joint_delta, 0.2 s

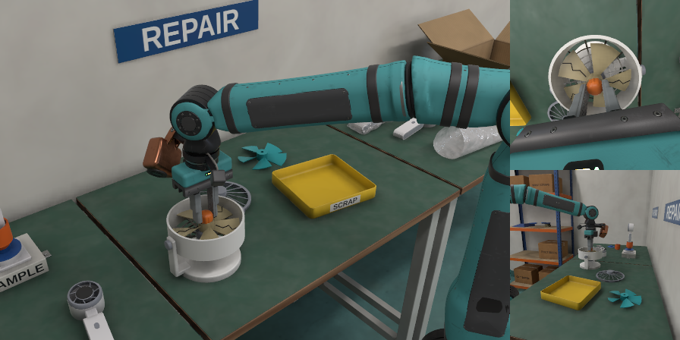R joints -39 -6 109 0 76 34, 478 331 923, 0 -1 -100, -8 100 -1, 26. Camera -307 732 1559, 71 -47 -52, -56 -83 0

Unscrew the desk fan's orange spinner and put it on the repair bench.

R501500501504501158474
